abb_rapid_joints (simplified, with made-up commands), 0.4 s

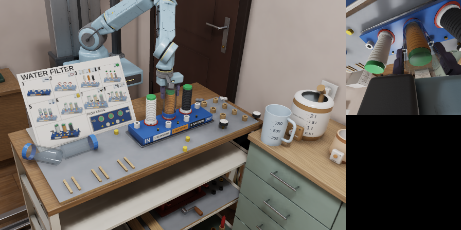R joints -45 50 -54 104 33 63 137, 560 81 960, 0 0 -100, 12 99 0, 57. Torso joints 567. Base. Camera 1547 -616 1584, -69 52 -51, 58 81 5
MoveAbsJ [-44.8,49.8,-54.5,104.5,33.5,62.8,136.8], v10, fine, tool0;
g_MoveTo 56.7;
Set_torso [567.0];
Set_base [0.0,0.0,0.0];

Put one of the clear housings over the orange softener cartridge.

MoveAbsJ [-47.6,52.6,-59.3,104.8,35.6,67.7,151.0], v50, fine, tool0;
g_MoveTo 47.4;
